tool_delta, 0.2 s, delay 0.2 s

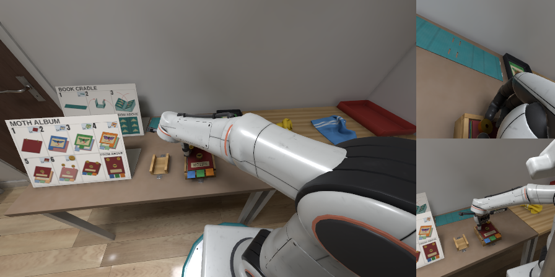R -81 535 463, 1 100 -1, 34 1 94, 11, tips 24 43 155, 25 90 157, 9 61 104, -14 57 92, -30 55 84. Base. Camera 594, 0 70 71, 100 0 0

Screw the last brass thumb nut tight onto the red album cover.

R498503498498502455489t500506498i501493497m500500497r500500498l501501498 B500500500
